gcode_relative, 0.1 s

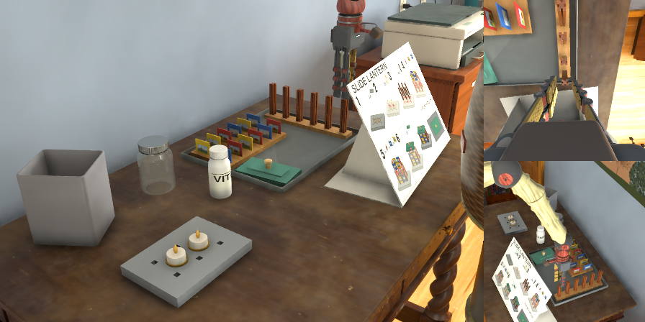R 478 -357 149, 0 0 -100, -38 -93 0, 34. Base. Camera 350 1041 629, 27 -85 -45, -96 -28 -3

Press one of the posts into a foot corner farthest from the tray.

G91 G1 X0.8 Y-0.3 Z-9.1 A0.0 B0.0 C0.0 S28.3
